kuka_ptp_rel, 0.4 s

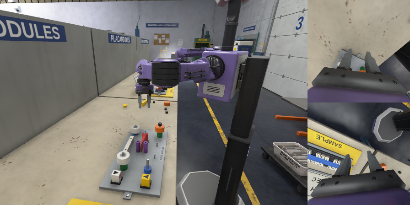R joints 111 60 73 114 -47 -105 21, 460 -240 1032, 0 0 -100, -90 43 0, 50. L joints 155 86 21 131 54 109 -33, 362 345 977, -6 7 -100, -65 -76 -2, 40. Torso joints 785. Base. Camera -171 977 1307, 56 -75 -35, -80 -60 2

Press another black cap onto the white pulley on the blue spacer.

R: PTP_REL {A1 -0.10, A2 -0.09, A3 0.02, A4 -0.16, A5 -0.02, A6 0.03, A7 -0.08}
L: PTP_REL {A1 -20.63, A2 -27.49, A3 18.39, A4 -9.41, A5 19.05, A6 -15.42, A7 14.03}
